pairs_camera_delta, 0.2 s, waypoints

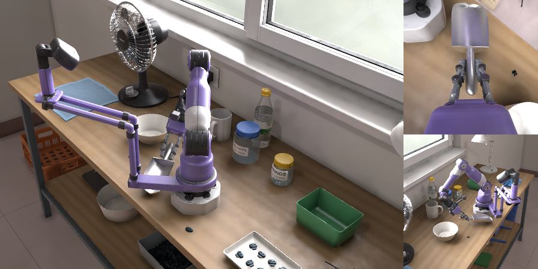R -112 66 1501, -30 94 -17, -95 -30 5, 18. Camera 924, 2 -84 -55

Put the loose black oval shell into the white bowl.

position x=+16 y=-18 z=-1 rotation rx=+1.0 ry=+9.2 rz=-1.3 grip=-18
